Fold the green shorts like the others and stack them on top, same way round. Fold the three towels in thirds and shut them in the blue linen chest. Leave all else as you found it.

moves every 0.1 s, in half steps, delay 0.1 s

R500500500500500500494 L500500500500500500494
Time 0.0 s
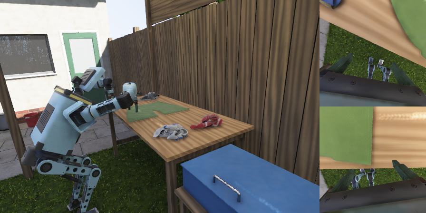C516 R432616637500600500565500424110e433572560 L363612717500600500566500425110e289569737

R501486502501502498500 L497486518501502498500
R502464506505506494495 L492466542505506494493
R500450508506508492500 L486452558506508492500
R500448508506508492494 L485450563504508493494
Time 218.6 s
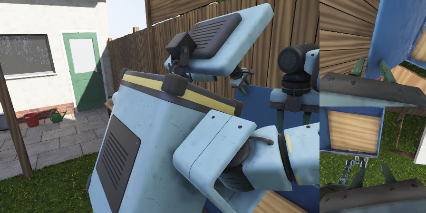C516 R590561377507600504575497433046e601522300 L622558515561572533437570466044e516537515

L512500505501500498500
L510500505
L510500505499500498500
L510500505501500498500
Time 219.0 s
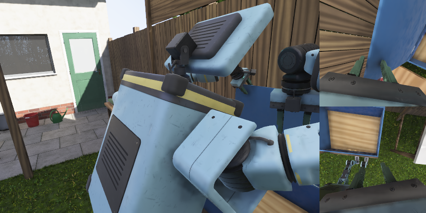C516 R590561377507600504575497433046e601522300 L625558517562570534438571467047e517538514

L510500505501500498500
L510500505501500498500
L510500505501500498503
L510500505
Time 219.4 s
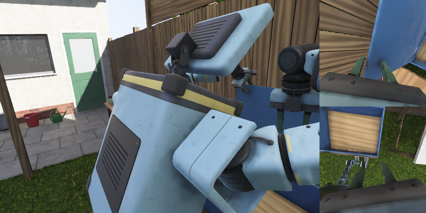C516 R590561377507600504575497433046e601522300 L627558518564569535439573467047e519538514

L510500505501500498500
L512500505
L510502505
L510502505499500498500
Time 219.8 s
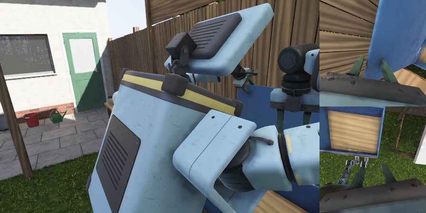C516 R590561377507600504575497433046e601522300 L630558519565568535440574468050e520539513

L510500505501500498500
L510500505501500498500
L510500505501500496500
L510502505503500495500
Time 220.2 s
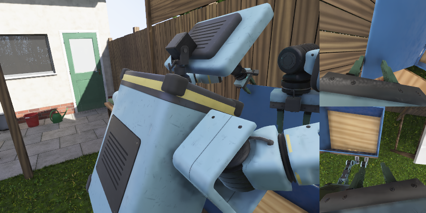C516 R590561377507600504575497433046e601522300 L632558521566566535442575468050e521539512

L510502505
L510500505501500498500
L510500505501500496500
L510502505503500495503
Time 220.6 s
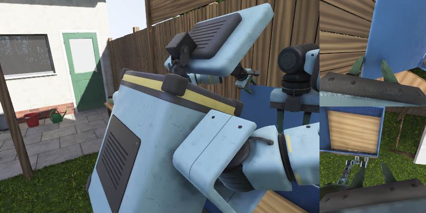C516 R590561377507600504575497433046e601522300 L634558522568564536444577469050e522540511

L510502505
L510502505501500498500
L509502503501500498500
L505502503
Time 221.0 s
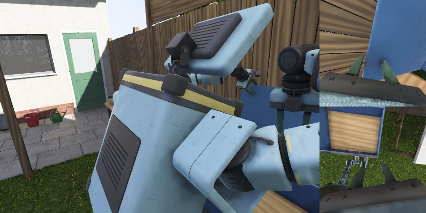C516 R590561377507600504575497433046e601522300 L636559523569562537446579471053e523541511

hold
hold
L485484492
L470468484500500500503
L463466482
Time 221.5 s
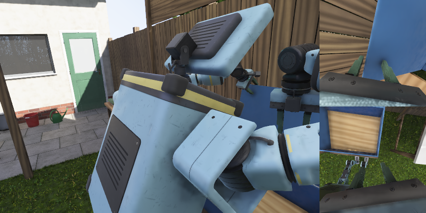C516 R590561377507600504575497433046e601522300 L636559523569562537446579471053e523541511

L461474480498498501500e474484516
Re498496499 L458482479492492502500e478482511
L455488476483484505500e483484507
L452488473478480504500
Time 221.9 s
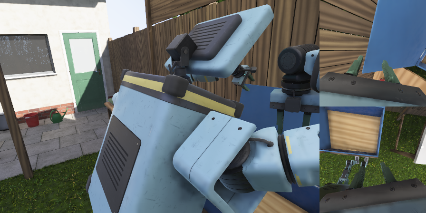C516 R590562377507600504574497433046e600522300 L628552519569562538446578469056e517537515

L448500472479480506497
L445494471479480506500
L443494469479480506500
L442494467479480506500
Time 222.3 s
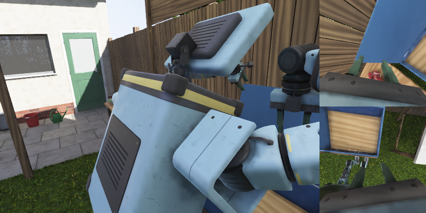C516 R590561377507600504575497433046e600521300 L616550512560571537451569447053e513535516

L440496468479480506500
L440496468479480506500e481488506
L442498465479480506500e483486505
L442498465479480506500
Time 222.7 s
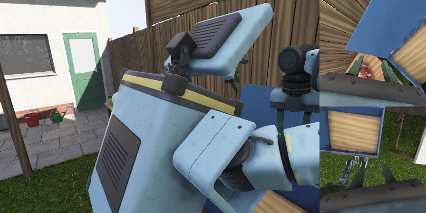C516 R590561377507600504575497433046e600521300 L602549504552579533458557430053e509533518

L442500465479480506497
L442498465479480506500
L444500467479480506500
L447500468479480506500e481490506
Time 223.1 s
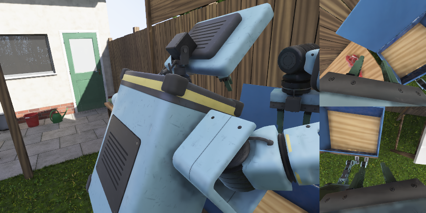C516 R590561377507600504575497433046e600521300 L590548497544586527468543416050e506532520

L448502467479480506500e471478507
L449504469481478508500e478478502
L450504471486474508500e482480501
L453510475488472508500e481476499
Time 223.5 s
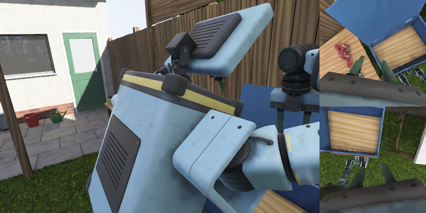C516 R590561377507600504575497433046e600521300 L578548490536591520481528406050e501529521

L454512472488472508497e479476500
L454518472486472508500e484486501
L455518474488472508500
L457520473488472508500
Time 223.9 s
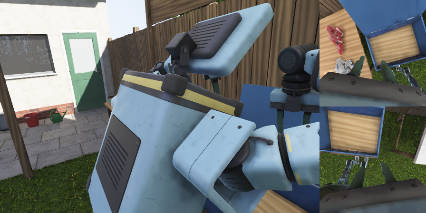C516 R590562377507600504575497433046e600521300 L567551483526595518501518402047e497524521

L457524473488472508500
L457528473488472508500
L458528473487472506500
L460530472485472507500
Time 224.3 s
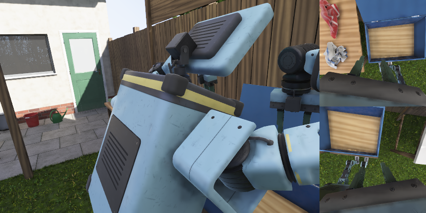C516 R590561377507600504575497433046e600521300 L559556478519597515519511402047e495525522

L461532474486472508500
L461534474488472508500
L463532475490474507500e487502504
L476518484493484504500e489500503
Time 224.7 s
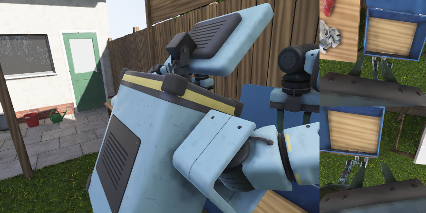C516 R590561377507600504575497433046e600521300 L549563471510599507541502409047e493528523

hold
L500500500
hold
hold
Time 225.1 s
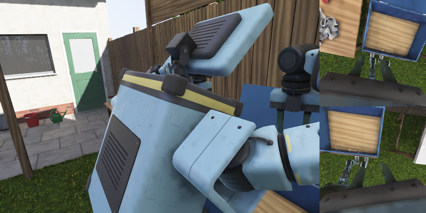C516 R590561377507600504574497433046e600521300 L546566469508600505548500412047e491527524

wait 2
B500501500
B500503500
B499504500
B499505500
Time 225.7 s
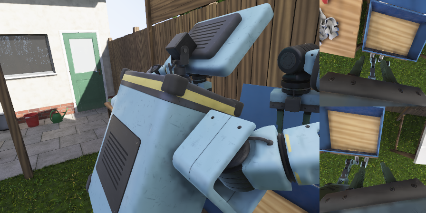C516 R590561377507600504575497433046e600521300 L546566470508600505548500412047e491528524

B499507500
B499508500
B499509500
B499511501
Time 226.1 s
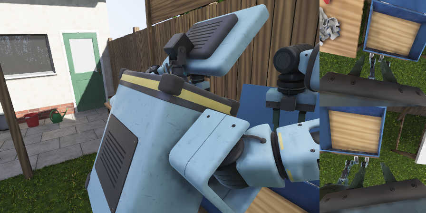C516 R588561380507600504575497433046e598521303 L544566472508600505548500412047e489528526

B499512501
B498513500
B498515500
B498516500
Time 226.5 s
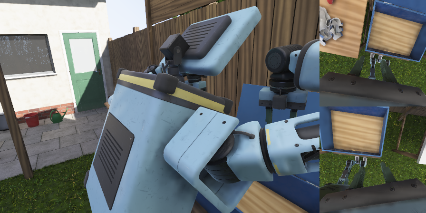C516 R585561384507600504575497433046e595521307 L541566476508600505548500412047e486528531

B498517500
B497518500
B497519501
B497520501
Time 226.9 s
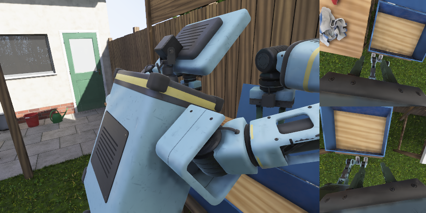C516 R581561390507600504575497433046e591521313 L536566483508600505548500412047e481528537

B498522500
B498523500
B497524501
B496525501
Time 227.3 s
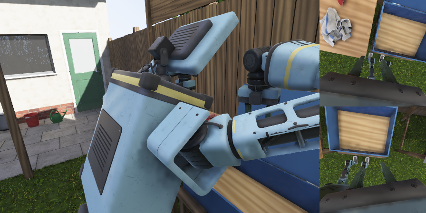C516 R575561398507600504575497434046e585521321 L530566490508600505548500412047e476528545

B496526500
L500500500 B497527500
B497528501
B496529501
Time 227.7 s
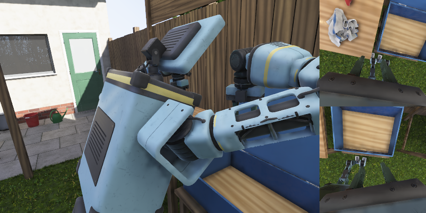C516 R568561408507600504575497434046e579521331 L523566500508600505548500412047e469528554

B496530500
B496531500
B496532501
B496533501
